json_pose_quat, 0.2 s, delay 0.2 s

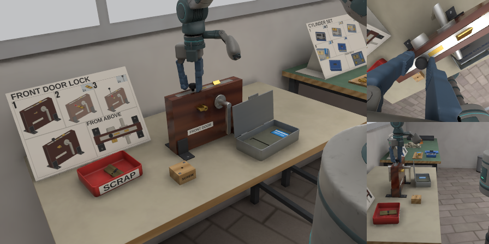R 724 -23 1006, 0 0 -100, -74 -67 1, 31. Camera -143 516 1379, 79 -43 -44, -51 -86 -7
{"arm": {"position": [0.724, -0.023, 1.006], "rotation": [0.003, 0.915, -0.404, -0.001], "gripper": 0.031}}

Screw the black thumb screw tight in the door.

{"arm": {"position": [0.732, -0.025, 1.005], "rotation": [0.003, 0.992, -0.128, -0.004], "gripper": 0.000}}
